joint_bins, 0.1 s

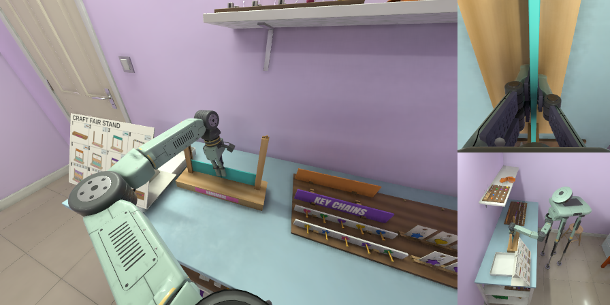R joints -58 97 82 92 72 94 70, 743 62 86, -6 -20 -98, 96 -27 0, 5. Torso joints 608. Base. Head 3 36. Camera 244 5 554, 81 4 -59, 5 -100 0

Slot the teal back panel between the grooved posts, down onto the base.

128 127 129 128 129 128 128 45 128 128 128 128 128 128
